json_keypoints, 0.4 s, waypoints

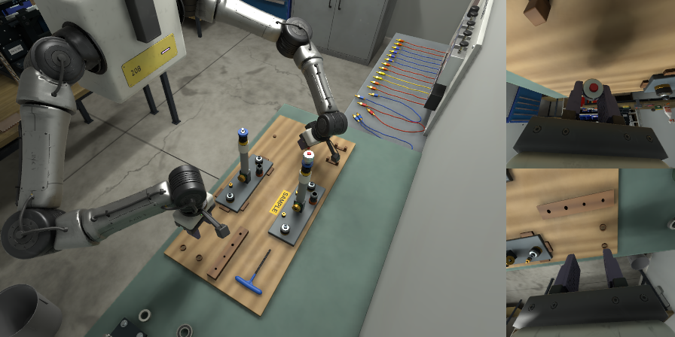R 425 -275 160, 0 1 -100, 0 -100 -1, 40. L 513 230 69, -48 16 -87, -48 -87 10, 27. Base. Camera 754 -534 865, -33 54 -77, 86 51 -1
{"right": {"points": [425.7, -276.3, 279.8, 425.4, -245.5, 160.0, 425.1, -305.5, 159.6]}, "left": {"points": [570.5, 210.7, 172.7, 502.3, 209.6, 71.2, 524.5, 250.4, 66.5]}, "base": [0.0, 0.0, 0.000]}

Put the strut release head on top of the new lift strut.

{"right": {"points": [425.6, -276.0, 279.5, 425.1, -245.2, 159.7, 425.0, -305.2, 159.3]}, "left": {"points": [515.6, 187.2, 253.5, 466.1, 152.8, 148.1, 489.1, 177.8, 135.5]}, "base": [0.0, 0.1, 0.000]}
